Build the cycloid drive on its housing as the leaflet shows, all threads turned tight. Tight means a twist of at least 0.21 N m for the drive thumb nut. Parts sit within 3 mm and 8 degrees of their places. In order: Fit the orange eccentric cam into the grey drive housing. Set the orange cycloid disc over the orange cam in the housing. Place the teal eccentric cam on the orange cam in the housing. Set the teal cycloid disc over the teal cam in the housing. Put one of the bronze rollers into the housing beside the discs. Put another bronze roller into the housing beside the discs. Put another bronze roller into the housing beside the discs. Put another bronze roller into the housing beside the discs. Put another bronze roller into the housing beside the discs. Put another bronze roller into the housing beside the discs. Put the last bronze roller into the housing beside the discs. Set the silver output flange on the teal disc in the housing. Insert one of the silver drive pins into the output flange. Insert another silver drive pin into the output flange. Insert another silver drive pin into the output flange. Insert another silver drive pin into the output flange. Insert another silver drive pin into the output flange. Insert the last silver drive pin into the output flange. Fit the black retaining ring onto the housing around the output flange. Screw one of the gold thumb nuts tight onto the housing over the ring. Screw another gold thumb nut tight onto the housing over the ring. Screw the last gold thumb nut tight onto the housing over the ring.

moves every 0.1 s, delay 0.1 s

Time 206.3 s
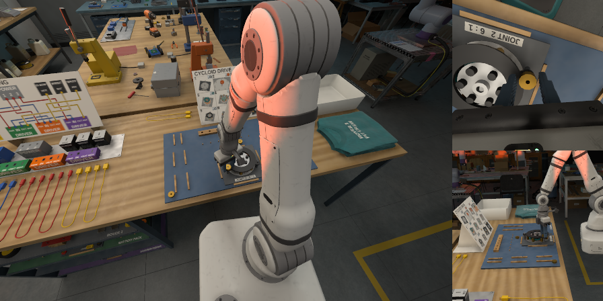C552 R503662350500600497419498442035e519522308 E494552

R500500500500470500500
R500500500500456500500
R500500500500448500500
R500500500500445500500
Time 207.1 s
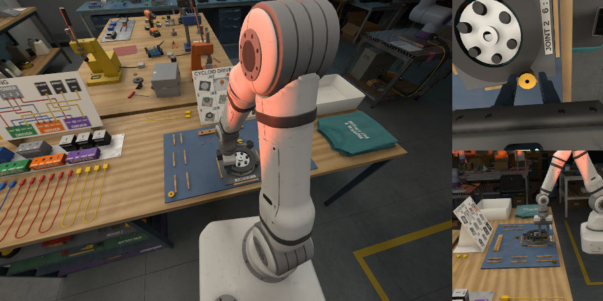C552 R503662350503600498527498404035e518522308 E494552

R501500500500444500500
R501500500500445500500
R500500500500445500500
R499500500500444499500
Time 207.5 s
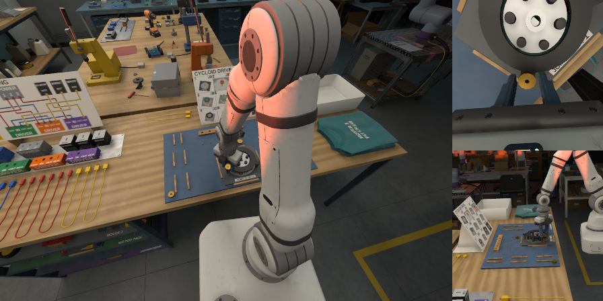C552 R503662350503600500589498454035e518522307 E494552

R500500500500444499500
R500500500500445500500
R500499500500445500500
R500499500500444500500
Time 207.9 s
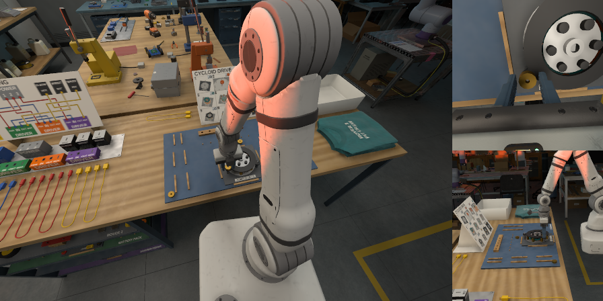C552 R503662350502600502594498534035e519522307 E494552

R500500500500444500500
R500500500500444500500
R499500500500444500500
R499500500500445500500
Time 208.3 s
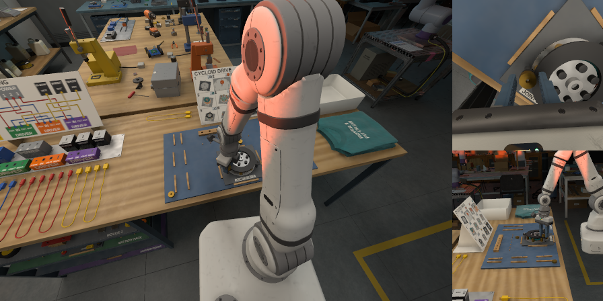C552 R503662350500600502539499592035e519521307 E494552

R500500500500445500500
R500500500500444500500
R500499500501444500500
R500499500501444500500
